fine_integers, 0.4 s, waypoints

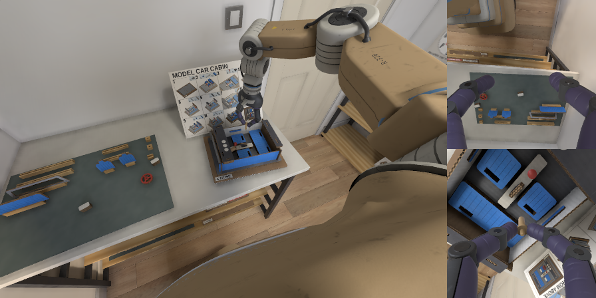R 472 -391 163, 1 0 -100, 92 40 1, 8, tips 0 -12 146, 0 13 147. L 178 296 504, 0 1 -100, 4 100 1, 60, tips 0 39 146, 0 -38 146. Base. Head -31 52. Camera 78 -42 650, 53 -32 -78, -52 -85 0
47216,-39127,16342,17225,26238,78,821,0,-1194,14581,0,1288,14652,17844,29571,50356,675,31390,139,5974,0,3857,14583,0,-3778,14639,0,0,0,-5494,8996

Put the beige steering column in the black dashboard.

47321,-38956,16342,17226,26243,28,0,0,-544,14339,0,325,14280,18053,29912,50356,852,31414,-5,5962,0,3875,14585,0,-3809,14642,-229,-105,-97,-5486,8995
